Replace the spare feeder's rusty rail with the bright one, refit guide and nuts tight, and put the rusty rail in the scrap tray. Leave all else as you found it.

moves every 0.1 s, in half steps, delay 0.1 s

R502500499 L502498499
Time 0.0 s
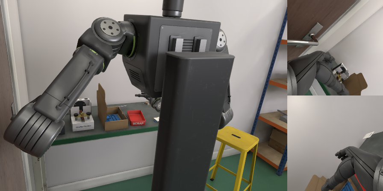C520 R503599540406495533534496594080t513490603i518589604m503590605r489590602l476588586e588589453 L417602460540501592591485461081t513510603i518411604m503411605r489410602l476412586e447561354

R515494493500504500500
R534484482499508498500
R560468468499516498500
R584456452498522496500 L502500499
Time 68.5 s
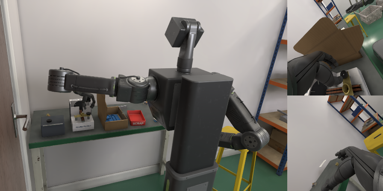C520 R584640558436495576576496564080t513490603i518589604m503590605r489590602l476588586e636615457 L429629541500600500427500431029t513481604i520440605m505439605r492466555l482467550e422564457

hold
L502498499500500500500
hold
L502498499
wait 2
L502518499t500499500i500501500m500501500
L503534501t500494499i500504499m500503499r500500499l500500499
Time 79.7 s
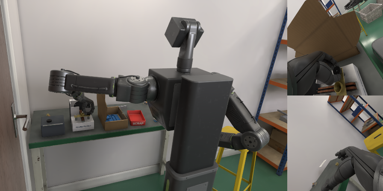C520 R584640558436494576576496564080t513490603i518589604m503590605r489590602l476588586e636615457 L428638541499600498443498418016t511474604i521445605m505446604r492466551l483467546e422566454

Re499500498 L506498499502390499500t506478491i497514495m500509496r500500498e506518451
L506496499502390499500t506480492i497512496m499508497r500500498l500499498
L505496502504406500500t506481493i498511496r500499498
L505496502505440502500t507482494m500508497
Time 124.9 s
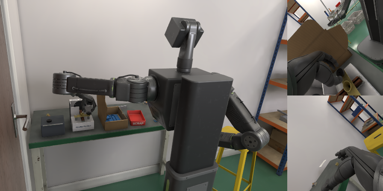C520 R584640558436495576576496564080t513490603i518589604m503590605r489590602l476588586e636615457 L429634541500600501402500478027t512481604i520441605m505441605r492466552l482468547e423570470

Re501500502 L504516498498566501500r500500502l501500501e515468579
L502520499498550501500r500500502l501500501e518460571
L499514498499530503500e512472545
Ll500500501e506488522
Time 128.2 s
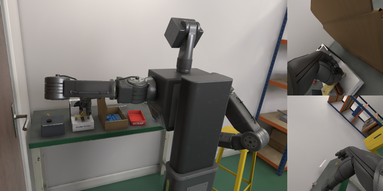C520 R584640558436495576576496564080t513490603i518589604m503590605r489590602l476588586e636616457 L428637541501600500523500403017t512476604i520446605m504448605r492464547l482465543e423569447

L504498500498550501500t500501500i501499500m500498500
L504492500498580501500t500502500i500498500m500498500
L502486499500602500500t500502500i500497500m500498500
L503480501502618499500t500503500i500497500m500497500
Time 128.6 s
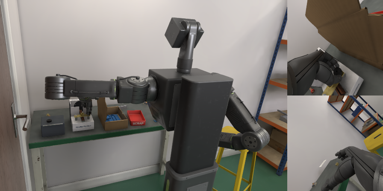C520 R584640558436495576576496564080t513490603i518589604m503590605r489590602l476588586e636616457 L429636541499600498484498401022t512478604i520443605m504444605r492465547l482465543e423569448

L504480503502626499500m500498499
L504484505501636497500r500500501l500500501
L505492502501638497500m501499500r500501503l501502502
L505498502501624497500m501499501r500501506l500502504
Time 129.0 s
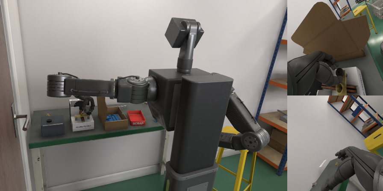C520 R584640558436494576576496564080t513490603i518589604m503590605r489590602l476588586e636616457 L429634541499600499420499441026t512480604i520441605m504442604r492466548l482466543e422569460

L504502500501604497500m501499501l500501503e507506591
L505506497500588500500l500500502
Re501498502 L505510497498576501500m500499500r500500502l500499503e514476582
Re498502501 L504520498498562501500r500500502e517464578
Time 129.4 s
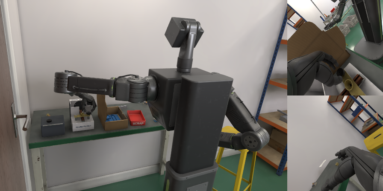C520 R584640558436495576576496564080t513490603i518589604m503590605r489590602l476588586e636615458 L429635541501600501400501494027t512480604i520441605m505441605r492467553l482467547e423570475

L500518500499544503500e517458565
L499512498l500500501e511476537
Lr500500501l501501501e505486515
hold
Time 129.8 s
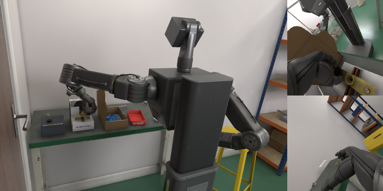C520 R584640558436495576576496564080t513490603i518589604m503590605r489590602l476588586e636615457 L429638541500600500401500513027t512481604i520441605m505440605r492467555l482466549e426565483

L502498499500500500500
hold
hold
hold
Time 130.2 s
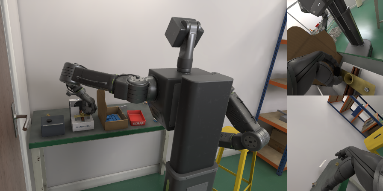C520 R584640558436495576576496564080t513490603i518589604m503590605r489590602l476588586e636615457 L429638541500600500401500513027t512481604i520441605m505440605r492467555l482467550e426564483

L501498497t501495500i499506500m500505500
L501498497500498500500
L501498497500496500500m500505500
L501498497500492500500t500497499m500501499
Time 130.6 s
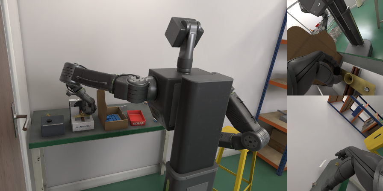C520 R584640558436495576576496564080t513490603i518589604m503590605r489590602l476588586e636615457 L429638541500600500401500512021t512478605i520444606m505445605r492467555l482467550e426564483

L501494497500482500500t501487497i499507498m500504498r500499498l500500499
L501492497500468500500t502478492i499512496m500508496r500500497l500500498
L502490499500440500500
L504490498500410500500t504479492i498513496m500508497r500500498l501500498e481512407
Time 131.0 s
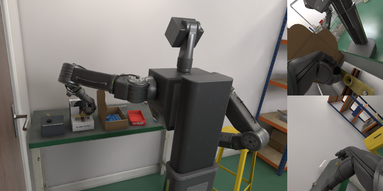C520 R584640558436495576576496564080t513490603i518589604m503590605r489590602l476588586e636615457 L429637541500600499401500489016t510475604i521446606m505447604r492467553l482467548e424564479

L504488498501390502500t505477491i497514495m499509496r500500498l501500498e482514391
L503488496501380502500t506477491r500500498e487518382
L504490498503378501500t506479492i498513495m500507497r500500498l500500498e497508393
L504490498502378499500t507482494i498512496m500506498r500500498l500500498
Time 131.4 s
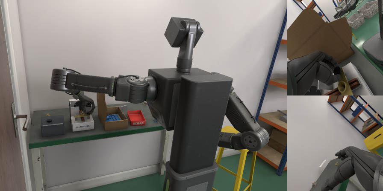C520 R584640558436495576576496564080t513490603i518589604m503590605r489590602l476588586e636615457 L428637541499600499431498427016t510475604i521446606m505447604r492467551l483467546e422567460

L504490498503382501500t507484494i498511496m500505498r500500498
Re501500502 L504490500502388499500t506486496i498509497m500504499r500500498l500500498e507506439
Re501500502 L506490499503390501500t506488496m500503499r500499498l500499499e505516454
L506490499503392501500t505488496l500499499e503516472
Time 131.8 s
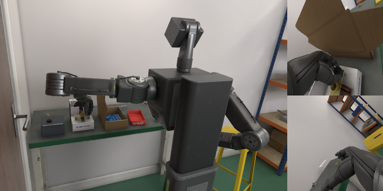C520 R584640558436495576576496564080t513490603i518589604m503590605r489590602l476588586e636615458 L428637541500600498492498400017t511475604i520445606m505446604r492466548l482466544e423568449

L505488502504412500500e499510489
L504488503505446502500m500505498r499499499l500499499e499504498
Lt506484494i498512496m500506497e498502501
Lt505480492i498513495m500506497
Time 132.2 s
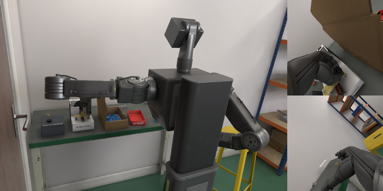C520 R584640558436494576576496564080t513490603i518589604m503590605r489590602l476588586e636616457 L429636541500600500523500403017t512475604i520445605m505448604r492465547l482465543e423569447

Lt505476491i498515495m500507497r500499499
Lt503484495i498512496m500504499
Lr500499500
Lr500499500
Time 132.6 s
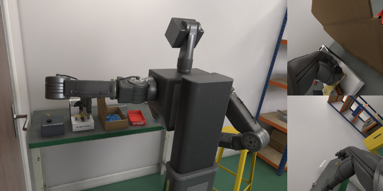C520 R585640558436494576576496564080t513490603i518589604m503590605r489590602l476588586e636616457 L429636541500600500523500403016t514475604i520445605m505448604r492465547l482465543e423569448

L500502500t502484495
hold
Lt502485495i498511496m500503499
Lt502483494i498512496m500504499
Lt502480493i498514495m500505498
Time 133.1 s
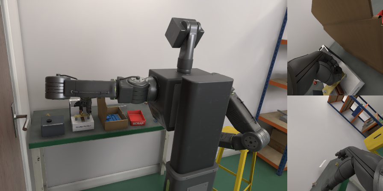C520 R585640558436494576576496564080t513490603i518589604m503590605r489590602l476588586e636616457 L429636541500600500523500403016t513475604i520445605m505448604r492464547l482465543e423569448

Lt503476490i498516494m500507497
L502498499500504500500t503477491
L502490499500516500500t503478492i498516495
L500482500500528500500t503480493i498515495m500506498
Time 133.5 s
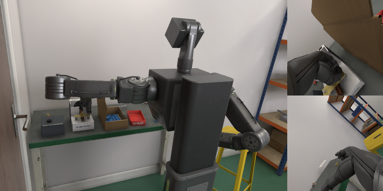C520 R585640558436494576576496564080t513490603i518589604m503590605r489590602l476588586e636616457 L429636541500600500522500402016t513475604i520445605m505448604r492464547l482465543e423569447

L500472500500540500500t502487497i498511497m500503500
L496470497500540500500t502488497m500502500
L480474485500528500500i498510497
L456482472500512500500
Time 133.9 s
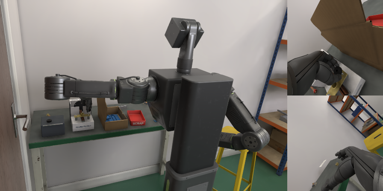C520 R584640558436494576576496564080t513490603i518589604m503590605r489590602l476588586e636616457 L428631540500600500499500400017t512476604i520445605m505447605r492464547l482465543e423568445

L427492452500492500500t503488497
L408498439500480500500
L397500431500472500500
L393500431500468500500
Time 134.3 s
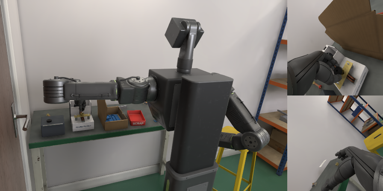C520 R584640558436494576576496564080t513490603i518589604m503590605r489590602l476588586e636616457 L413630531500600500507500400017t512476604i521446605m505447605r492464547l482465543e426570437

L394500433498468501500
L400506436498470501500t503486496m500503499
L424522450498476501500t503485495i498511497m500504498
L449540466499484503500t504483494i497512496m500505498
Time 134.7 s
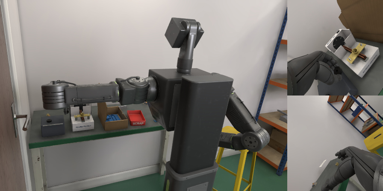C520 R584640558436494576576496564080t513490603i518589604m503590605r489590602l476588586e636616457 L396632520501600500524500403017t512476604i521445605m505447605r492464547l482465543e428571431

L475546483
L491544495t503489497i498510497m500502499
L500534500
L503524501i499510497
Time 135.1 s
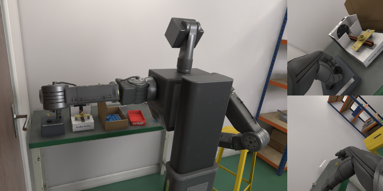C520 R584640558436494576576496564080t513490603i518589604m503590605r489590602l476588586e636616457 L392639518500600500527500404017t513475604i520445606m505448604r492464547l482465543e427572432

L502512499
hold
Lt502486496i498510497
Lt502485495i498511496m500503499
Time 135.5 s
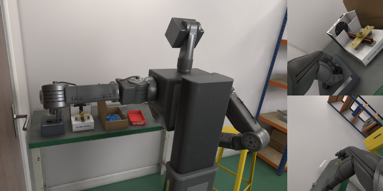C520 R585640558436494576576496564080t513490603i518589604m503590605r489590602l476588586e636616457 L392641518500600500527500404017t513476604i520445605m505448604r492464547l482465543e427572433

Lt502483495i498512497m500504499
hold
Lt502488497i499509498m500503499
L504504500t501497499i500503499m500501499
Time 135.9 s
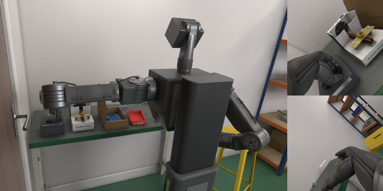C520 R584640558436494576576496564080t513490603i518589604m503590605r489590602l476588586e636616457 L392641518500600500528500404017t512475604i520445606m505447604r492464547l482465543e427572433

Lt500501500i500499500m500499500
Lt500502500i500498500
Lt501502500i500497500m500498500
Lt501502500i500497500m500497500
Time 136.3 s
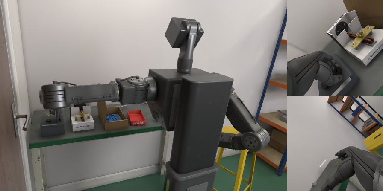C520 R584640558436494576576496564080t513490603i518589604m503590605r489590602l476588586e636616457 L392641518500600500528500404019t512477604i520444605m505446604r492464547l482465543e427572433

Lt501504500i500495500m500495500
Lt501505500i500495500
Lt501505500i501494500m500498500
Lt501505501
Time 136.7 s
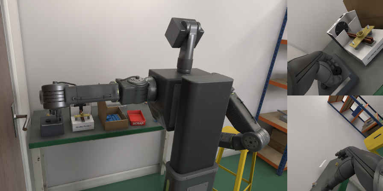C520 R584640558436494576576496564080t513490603i518589604m503590605r489590602l476588586e636616457 L392641518500600500528500404025t512479604i519442605m505442604r492464547l482465543e427572433

L503496501t501505501i501495501
L503478501i501495501
L508458503
L525450517500502500500t501500500i500501500r500501502l500500501
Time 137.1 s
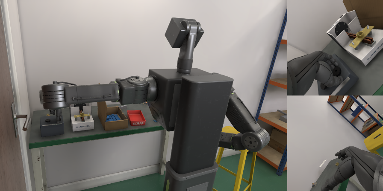C520 R584640558436494576576496564080t513490603i518589604m503590605r489590602l476588586e636616457 L392638518500600500527500404032t513483604i520436606m505442604r492464547l482465543e427572432

L550454532500506500500t500498500i500503500m500499501r500501503l500501503
L577468552500510500500r500503504l501502504
L597478567500514500500m500498501r500501505l500501504
L607484574500516500500m500499500
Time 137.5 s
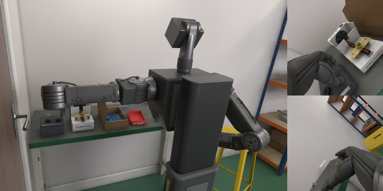C520 R585640558436494576576496564080t513490603i518589604m503590605r489590602l476588586e636616457 L401632524500600500524500403029t513482604i520439606m505441605r492466550l482467546e427571433

L604486571500516500500r500500503l500500503
L586488557501512497500l500500501e486488542
L563492541501508497500r500500502l500500501e489490534
L537494522l500500501e493492519
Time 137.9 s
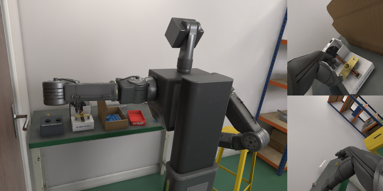C520 R584640558436495576576496564080t513490603i518589604m503590605r489590602l476588586e636615458 L418630536500600500515500401029t513481604i520439606m505440605r492466554l482467549e424569441

L518498509500502500500e497498508
L505498502e498500501
Le499500498
hold
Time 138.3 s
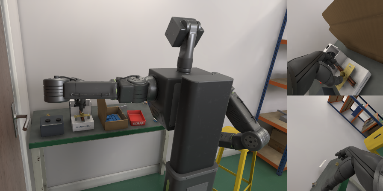C520 R584640558436494576576496564080t513490603i518589604m503590605r489590602l476588586e636615458 L420630537500600500514500401029t513481604i520439606m505440605r492466555l482467550e424569442

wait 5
L503498501
hold
hold
hold
L504516498t500499500i499501500
L504532498500498500500t500494499i499504499m500502499l501500500
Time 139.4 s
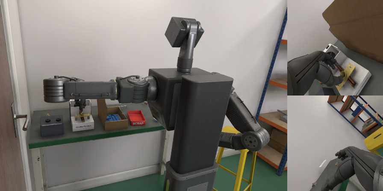C520 R584640558436494576576496564080t513490603i518589604m503590605r489590602l476588586e636615458 L420630538500600500514500401029t513481604i520439606m505440605r492466555l482467550e424569442

L504540498t499499500i500502500m500501500
L502534499i500501500
L502526499
L502520499t500501500
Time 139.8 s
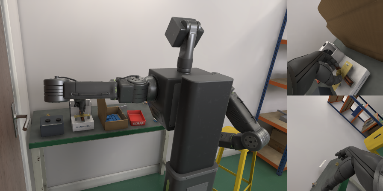C520 R584640558436495576576496564080t513490603i518589604m503590605r489590602l476588586e636615458 L421636537500600499515499401026t512479604i520441605m505441605r492466555l482467550e424570443

L502512499
hold
L503500501
hold
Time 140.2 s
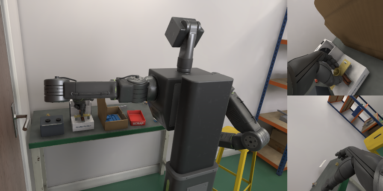C520 R584640558436494576576496564080t513490603i518589604m503590605r489590602l476588586e636615458 L421638537500600500515500401026t512480604i520441605m505441605r492466555l482467550e424570444

hold
Lt500496500i500505500m500505500
hold
Lt500496500i500505500
Lt500496500m500505500
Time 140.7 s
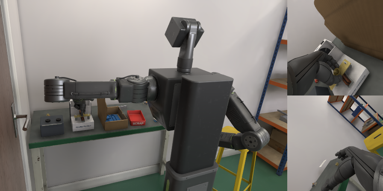C520 R584640558436494576576496564080t513490603i518589604m503590605r489590602l476588586e636615458 L421638537500600500515500401019t513477604i520445606m505445605r492466555l482467550e424570444

Lt500498500m500501500
Lt501493498i499504499m500503499r500500499l500500499
Lr500500497l500500498
Lt501492498i500505499m500504499
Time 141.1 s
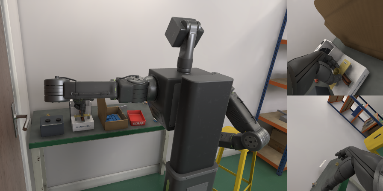C520 R584640558436494576576496564080t513490603i518589604m503590605r489590602l476588586e636615458 L421638537500600500515500401015t513474604i519448605m505447605r492466554l482467548e424570444

L502492499i500505499m500504499l500500498
L502480499t501491498i500506498m500505498r500500498l500500498
L502468499t501489497m500506498r500500498
L500462500r500500498l501499498
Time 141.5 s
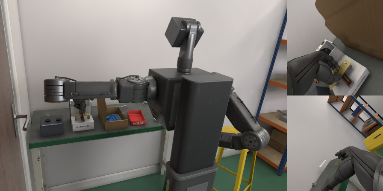C520 R584640558436494576576496564080t513490603i518589604m503590605r489590602l476588586e636615458 L421635537500600500515500401013t513474604i520449605m506448605r492466551l482467546e424570443

L492460497501498502500t501488497i499505499r500500498
L474462492t501487496i498506498m499507497r500500498l500499498
L447464485t501485495i498507498m499508496r500500498
L419466478500498500500t501484494i498508497m499509496r500499498l500500498
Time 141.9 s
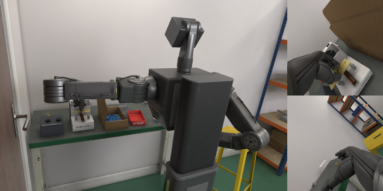C520 R584640558436494576576496564080t513490603i518589604m503590605r489590602l476588586e636615458 L415629536500600500516500401012t513473604i520449605m505448605r492466549l482466544e424569441

L396470471500496500500l500499499
L384480468500494500500l500499499
L380498465r499499499
L381514467500496500500
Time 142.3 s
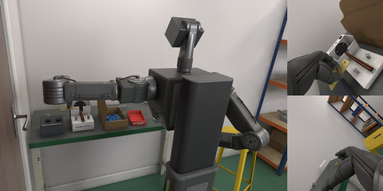C520 R584640558436494576576496564080t513490603i518589604m503590605r489590602l476588586e636615458 L395627530501600500519500402012t513473604i520449605m504448605r492465548l482465543e425569440

Re499500498 L399532472501496502500e493498528
L424546480501496502500
L457554487
L481552493
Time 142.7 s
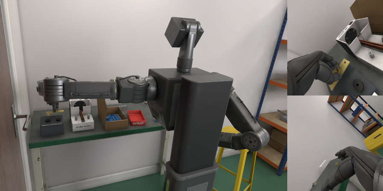C520 R584640558436495576576496564080t513490603i518589604m503590605r489590602l476588586e636615458 L382633527501600501520500402012t513473604i520449605m504448605r491465547l482465543e424569444

L496544497
L502530499
L502518499
Lt500485495r500499499
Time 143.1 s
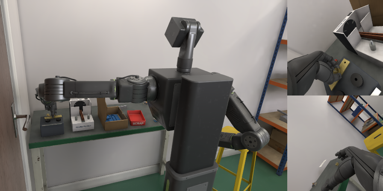C520 R584640558436495576576496564080t513490603i518589604m503590605r489590602l476588586e636615458 L382640527500600500520500402012t513473604i520449605m504448605r491465547l482465543e423570446

hold
hold
Lt500488496i499506498m500506497
L503502501t500496499i500502499m500502499
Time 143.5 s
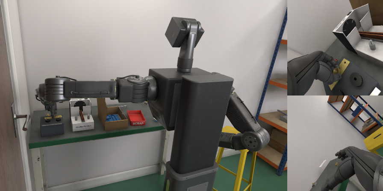C520 R585640558436494576576496564080t513490603i518589604m503590605r489590602l476588586e636615457 L382640527500600501520501402012t513473604i520450605m504448605r491464547l482465543e423570446

Lt501500500i500499500m500499500
Lt500501500i500498500m500498500
Lt500502500i500497500m500498500
L502502499i500497500m500497500
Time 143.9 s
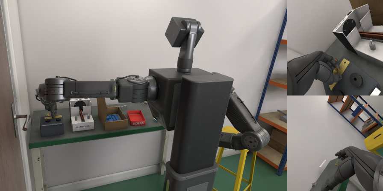C520 R585640558436494576576496564080t513490603i518589604m503590605r489590602l476588586e636615457 L382640527500600501520501402015t513475604i520448604m504447604r491464547l482465543e423570446

Lt500506500i500492501m500494501r500501501l500500501
Li500490501m501492501r500502503l500500502
Li500490501m501492501r500502505l500501503
Li500490501m501496500l501502505
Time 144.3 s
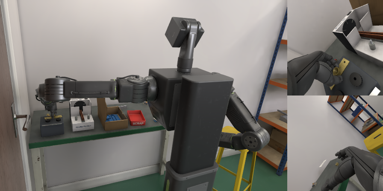C520 R585640558436494576576496564080t513490603i518589604m503590605r489590602l476588586e636615457 L382640527500600501520501402028t513481604i520442604m505439605r491466550l482465545e423570446

L501498502i500492501m501500500l500502503
L501482502i500493501m500501500r500500502l500500502
L505460502500502500500i500501500m500501500l500500501
L518446505502514504500i500504500r500500502l500500501
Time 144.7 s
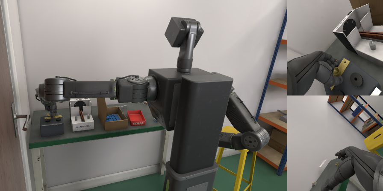C520 R584640558436495576576496564080t513490603i518589604m503590605r489590602l476588586e636615457 L382637527500600501520500402031t512481604i520436605m505439605r491466553l482466548e423570446

L535446508505532506500
L558452515509556509500i500503500r500500502l500500501
L578460521512578512500r500500502
L591470526514590516500l501500501
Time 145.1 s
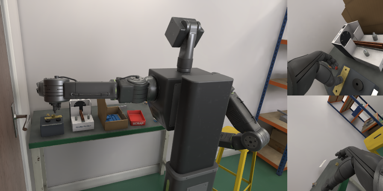C520 R584640558436494576576496564080t513490603i518589604m503590605r489590602l476588586e636615458 L390629530496600505493505400030t512481604i520439605m505439605r491466555l481466549e424569443

L597478528515596517500
L599490529513598518500
L599500527512598521500l500501501e494498529
L596512526511594524500e492496535
